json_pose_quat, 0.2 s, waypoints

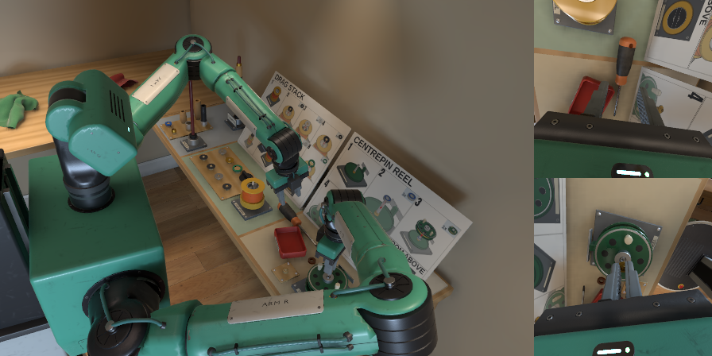R 551 -94 108, 1 0 -100, -85 -53 -1, 8. L 564 171 115, 22 9 -97, 96 13 23, 44. Base. Camera 85 -654 949, 34 70 -63, 92 -39 6
{"right": {"position": [0.551, -0.094, 0.108], "rotation": [0.005, -0.874, 0.485, -0.004], "gripper": 0.008}, "left": {"position": [0.564, 0.171, 0.115], "rotation": [0.055, 0.650, 0.750, 0.109], "gripper": 0.044}, "base": [0.000, 0.000, 0.000]}

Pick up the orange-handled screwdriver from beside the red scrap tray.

{"right": {"position": [0.552, -0.094, 0.097], "rotation": [0.008, -0.874, 0.486, 0.001], "gripper": 0.000}, "left": {"rotation": [0.054, 0.650, 0.751, 0.107]}}
